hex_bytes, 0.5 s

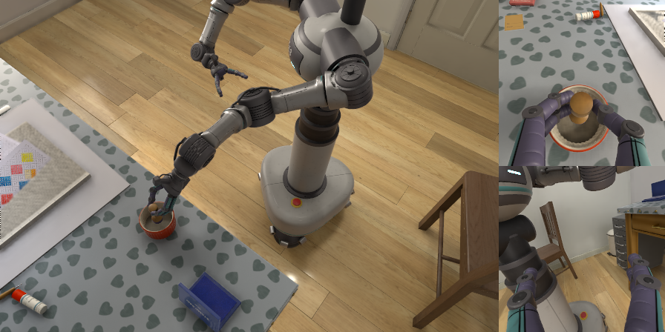R -49 818 874, 60 7 -80, -80 16 -58, 83, tips 0 -50 96, 8 49 97, -8 49 97. L -216 759 404, -62 63 -47, -61 0 79, 15, tips 0 13 96, 8 -13 97, -8 -13 97. Camera 844, 0 82 57, 100 0 0

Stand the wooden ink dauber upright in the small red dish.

8008008008008008000008008008008008008008008008007307FB8AB7FD7E67FFFE5800800800800800800800800800
